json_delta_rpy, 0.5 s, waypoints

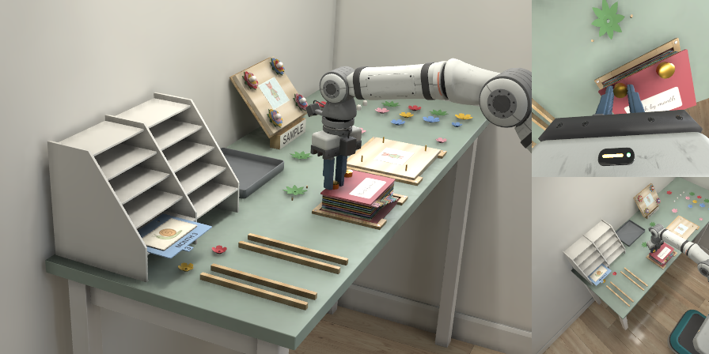R 727 -129 63, 0 0 -100, -42 -91 0, 24. Base. Camera 153 1552 823, 37 -84 -39, -91 -41 3

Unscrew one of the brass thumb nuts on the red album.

{"arm": {"position": {"x": 0.6, "y": -0.7, "z": -0.3}, "rotation": {"roll": 0.0, "pitch": 0.0, "yaw": 0.5}, "grip": 0.35}}
